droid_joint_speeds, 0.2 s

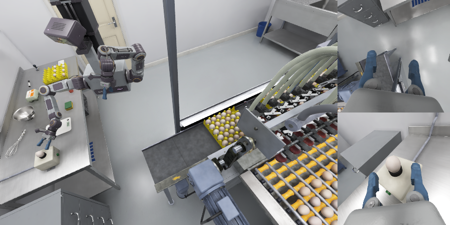R joints 124 93 16 106 -24 40 90, 419 -522 989, 83 -45 -33, -48 -88 0, 72. L joints 160 21 68 84 77 -62 56, 341 90 1338, 18 -31 -93, -95 21 -25, 72. Torso joints 548. Base. Camera 1025 426 1937, -62 0 -78, 11 99 -8

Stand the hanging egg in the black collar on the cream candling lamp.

[0.00, 0.85, 1.46, 0.64, 2.19, 0.19, 0.30, 0.00, -0.01, -0.02, 0.01, -0.02, 0.01, 0.00, 0.00, 0.00, -0.003, 0.000, 0.000, 0.00]
